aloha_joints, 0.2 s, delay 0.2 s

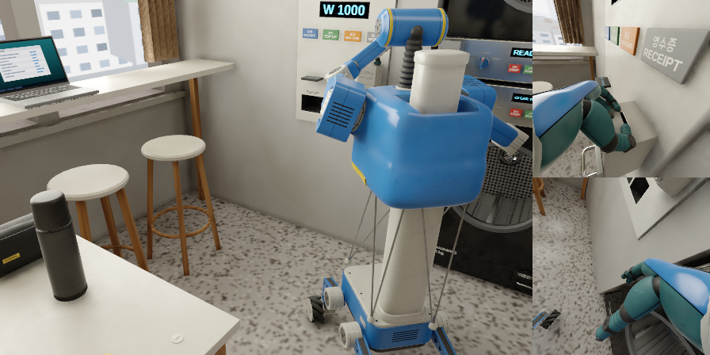R joints 9 60 0 144 58 -103 49, 385 -267 77, -21 0 -98, 98 0 -21, 96, tips 15 -12 123, 21 106 124, 4 106 125. L joints 96 3 -41 50 21 -83 115, 746 -166 332, 52 -50 -69, -69 -72 0, 18, tips 17 -24 107, 17 -70 108, 6 -44 71. Torso joints 464. Base. Camera -1201 675 679, 90 -15 -42, -17 -99 0
[1.671, 0.058, -0.717, 0.869, 0.371, -1.451, 2.015, 0.19, 0.017, -0.024, 0.107, 0.017, -0.070, 0.108, 0.006, -0.044, 0.071, 0.158, 1.052, -0.004, 2.515, 1.011, -1.804, 0.848, 1.00, 0.015, -0.012, 0.123, 0.021, 0.106, 0.124, 0.004, 0.106, 0.125, 0.464, 0.000, 0.000, 0.000]

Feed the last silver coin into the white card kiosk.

[1.643, 0.145, -0.723, 1.035, 0.408, -1.541, 2.017, 0.20, 0.017, -0.024, 0.107, 0.017, -0.070, 0.107, 0.006, -0.044, 0.074, 0.162, 1.053, -0.004, 2.516, 1.014, -1.807, 0.850, 1.00, 0.015, -0.012, 0.123, 0.021, 0.106, 0.124, 0.004, 0.106, 0.125, 0.463, 0.000, 0.000, 0.000]
